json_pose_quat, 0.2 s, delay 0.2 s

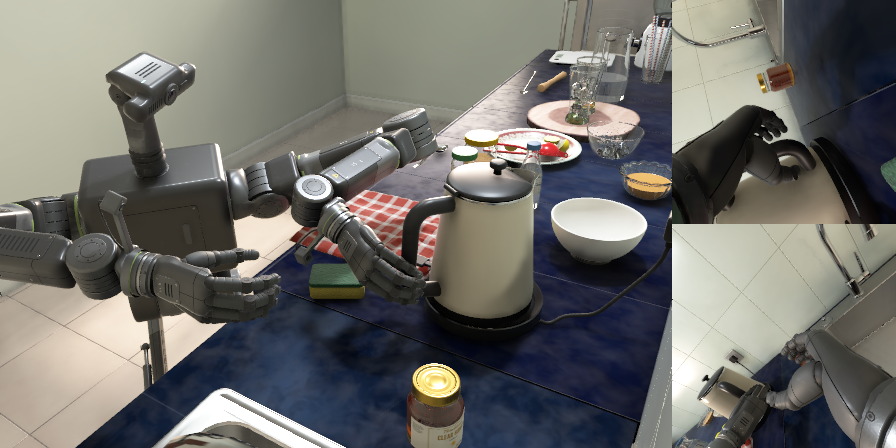R 531 167 215, -22 97 -14, 97 22 0, 64, tips 15 7 125, 21 86 125, 4 86 125, -13 87 122, -27 89 109. L 461 411 90, 27 85 -44, -95 30 0, 57, tips 15 -11 124, 21 -83 125, 4 -83 125, -13 -83 122, -27 -85 110. Camera 1199 135 654, -85 18 -50, 24 97 -5
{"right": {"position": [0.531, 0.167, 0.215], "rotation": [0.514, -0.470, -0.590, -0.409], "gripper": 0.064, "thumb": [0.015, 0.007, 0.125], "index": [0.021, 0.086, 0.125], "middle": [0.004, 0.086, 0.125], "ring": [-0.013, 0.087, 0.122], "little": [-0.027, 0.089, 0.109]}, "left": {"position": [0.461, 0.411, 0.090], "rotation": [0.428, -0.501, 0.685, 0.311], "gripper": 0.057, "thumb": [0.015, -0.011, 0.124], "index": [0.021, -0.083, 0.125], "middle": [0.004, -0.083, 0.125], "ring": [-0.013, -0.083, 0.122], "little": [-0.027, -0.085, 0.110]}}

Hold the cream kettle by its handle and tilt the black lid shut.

{"right": {"position": [0.531, 0.167, 0.214], "ring": [-0.013, 0.086, 0.122], "little": [-0.027, 0.089, 0.110]}, "left": {"position": [0.463, 0.416, 0.087], "rotation": [0.429, -0.500, 0.685, 0.311], "gripper": 0.022, "thumb": [0.015, -0.029, 0.125], "index": [0.021, -0.062, 0.126], "middle": [0.004, -0.063, 0.125], "ring": [-0.013, -0.062, 0.122], "little": [-0.027, -0.070, 0.110]}}
